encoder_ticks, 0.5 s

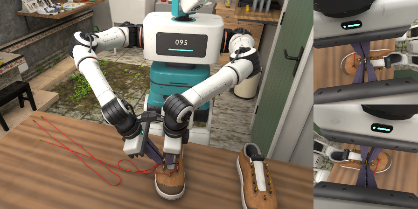R joints 101 20 -120 67 -36 65 -59, 517 -36 81, -21 47 -86, 97 0 -24, 4. L joints 97 -2 -111 46 -57 87 135, 518 -2 89, -24 -7 -97, -97 -1 24, 10. Torso joints 319. Base. Camera 1118 31 695, -83 -11 -54, -14 99 1
3192,2271,678,2809,1637,2784,1381,4,3151,2029,789,2575,1395,3041,3581,10,319,0,0,2048

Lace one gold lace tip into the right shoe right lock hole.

3192,2270,678,2809,1638,2784,1381,14,3151,2028,789,2574,1395,3041,3580,0,319,0,0,2048
